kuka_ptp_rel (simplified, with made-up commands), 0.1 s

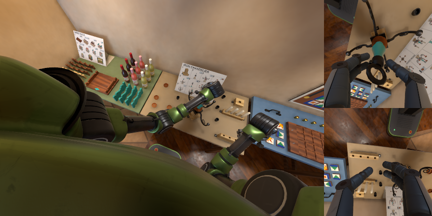R joints 21 -3 126 -31 -99 -135, 402 -400 1141, -1 3 -100, -21 98 3, 22, tips 0 -20 146, 12 19 146, -12 19 146. L joints -38 28 78 -29 -81 -121, 582 -118 1106, 0 -11 -99, 93 35 -4, 37, tips 0 28 145, 12 -26 147, -12 -27 147. Torso joints 844. Base. Camera 90 21 1828, 39 16 -91, 38 -92 0

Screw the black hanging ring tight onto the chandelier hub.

R: GRIP(22.1)
L: PTP_REL {A1 -0.14, A2 0.20, A3 -0.39, A4 -0.63, A5 -0.72, A6 1.54}
